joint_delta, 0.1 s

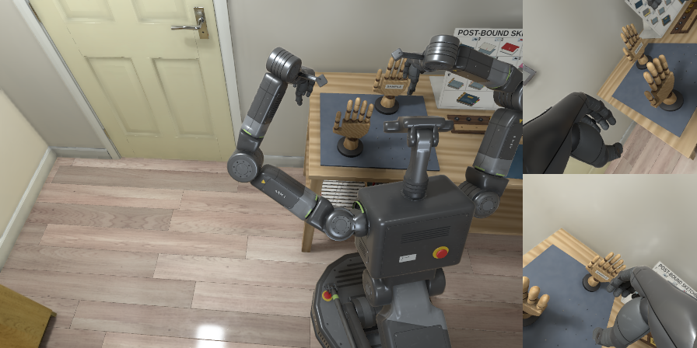R joints 167 21 -81 86 -77 115 -99, 447 -75 1116, 0 0 -100, 96 -28 0, 60, tips 15 9 125, 21 84 125, 4 84 125, -12 92 122, -27 90 109. L joints 147 51 -61 86 110 -109 11, 469 255 1101, 0 0 -100, -77 64 0, 29, tips 15 -25 125, 21 -69 126, 4 -69 126, -13 -69 122, -28 -71 109. Torso joints 65. Base. Camera -347 490 1917, 56 -6 -83, -16 -99 -4

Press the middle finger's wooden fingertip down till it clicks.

R501505497501501501496501t500500500i500500500m500500499r500496500l499500500 L499500499500500501499501t500500500i500500500m500500500r500500500l500500500 B500500500
